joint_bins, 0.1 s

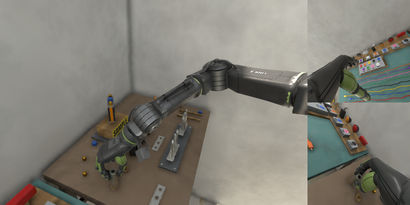R joints 77 49 -93 96 54 -49 44, 562 -200 66, 0 0 -100, 96 28 0, 16, tips 15 30 125, 24 60 126, 6 62 125, -10 40 66, -21 39 60. L joints 86 54 -44 98 69 -103 31, 512 321 382, 0 0 -100, -100 0 0, 96, tips 15 12 123, 21 -106 124, 4 -106 125, -13 -107 122, -28 -104 102. Torso joints 438. Base. Camera 401 137 547, 11 -85 -52, -99 -14 3

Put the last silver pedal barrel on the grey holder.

128 128 128 128 128 128 128 37 128 128 128 128 128 128 128 126 128 128 128 128 128 128 128 128 128 128 128 128 128 128 255 128 128 128 128 128 128 128 128 128 128 128 128 128 128 128 128 128 128 128
